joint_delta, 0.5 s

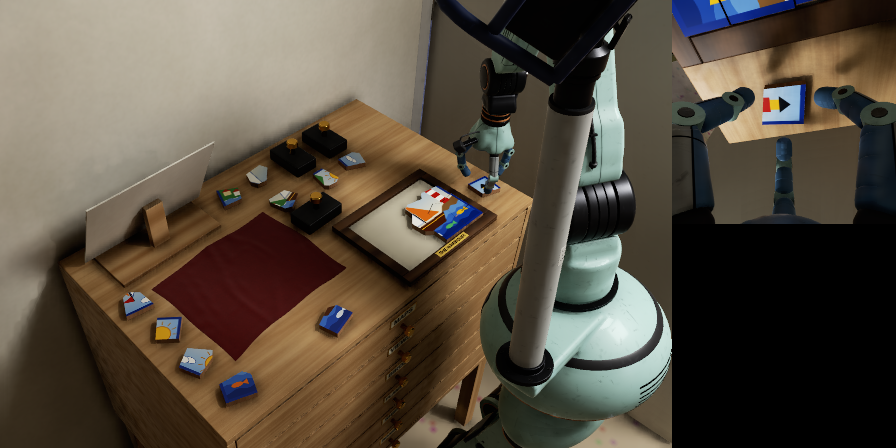R joints 32 19 134 6 24 5, 288 -184 40, -1 0 -100, 74 -68 -1, 63, tips 0 -39 147, 34 20 146, -34 20 146. Torso joints 314. Base. Camera -338 895 1027, 52 -51 -69, -70 -71 0

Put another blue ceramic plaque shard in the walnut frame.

R499535500509465492501t500500500i500500500m500500500 B500500500
